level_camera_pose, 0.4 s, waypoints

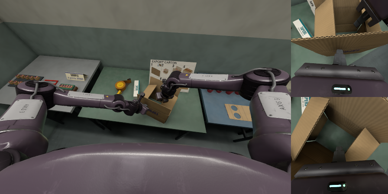R 123 639 381, -4 97 25, 99 0 16, 0. L 0 643 330, 39 79 47, 77 0 -64, 0. Base. Camera 846, 0 84 54, 100 0 0
R531660345496597525599500516000 L500661332539579547577500436000 B500500500

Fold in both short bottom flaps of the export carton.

R529650347496597525599500516000 L496652328540579547576500435000
